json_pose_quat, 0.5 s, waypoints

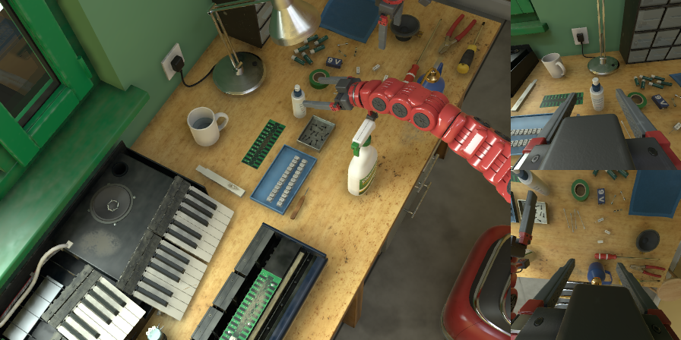R 679 -181 233, 0 0 -100, 0 -100 0, 80. L 797 21 144, 88 0 -47, 0 -100 0, 76. Camera 269 875 1527, 34 -36 -87, -85 -52 -12
{"right": {"position": [0.679, -0.181, 0.233], "rotation": [0.000, -1.000, 0.001, 0.001], "gripper": 0.080}, "left": {"position": [0.797, 0.021, 0.144], "rotation": [0.001, -0.858, 0.001, -0.514], "gripper": 0.076}}

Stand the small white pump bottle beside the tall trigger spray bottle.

{"right": {"position": [0.679, -0.181, 0.183]}, "left": {"position": [0.797, 0.021, 0.095]}}
